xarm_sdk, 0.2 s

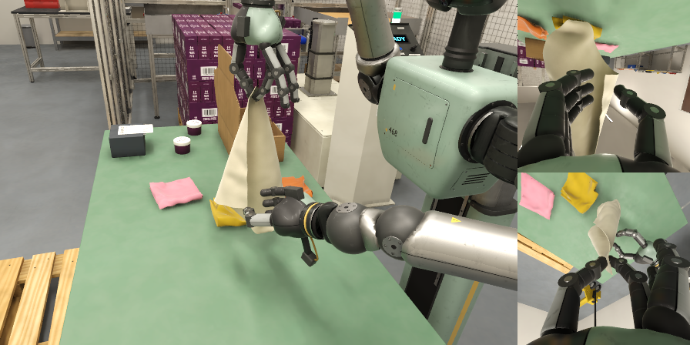R 520 13 380, 4 4 -100, -73 68 0, 0, tips 0 -3 144, 23 78 145, 0 9 149, -23 78 145. L 518 90 163, 36 -86 -36, 92 39 -1, 30, tips 0 25 145, 23 -23 147, 0 -23 147, -23 -23 147. Base. Camera 708 689 587, -26 -84 -48, -96 27 4
right.set_servo_cartesian([520.3, 12.8, 380.5, -179.9, 3.0, -132.8])
right.set_gripper_position(0)
right.move_thumb(0.0, -2.6, 143.8)
right.move_index(23.0, 77.6, 145.1)
right.move_middle(0.0, 9.2, 149.1)
right.move_ring(-23.0, 77.6, 145.3)
left.set_servo_cartesian([518.3, 90.5, 163.3, -177.8, 68.8, 114.9])
left.set_gripper_position(201)
left.move_thumb(0.0, 24.6, 144.8)
left.move_index(23.0, -23.2, 147.0)
left.move_middle(0.0, -22.9, 146.8)
left.move_ring(-23.0, -22.9, 147.0)
base.move(0.0, 0.0, 0.0)

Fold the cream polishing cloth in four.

right.set_servo_cartesian([520.0, 12.9, 380.7, -179.9, 3.0, -132.8])
right.move_thumb(0.0, 22.7, 127.6)
right.move_index(23.0, 78.0, 145.5)
right.move_middle(0.0, -36.0, 115.0)
right.move_ring(-23.0, 77.3, 145.4)
left.set_servo_cartesian([522.3, 82.7, 160.7, -178.3, 69.9, 113.9])
left.move_thumb(0.0, 24.5, 144.6)
left.move_index(23.0, -23.6, 147.0)
left.move_middle(0.0, -23.3, 146.9)
left.move_ring(-23.0, -22.3, 146.8)
base.move(0.1, 0.0, 0.0)
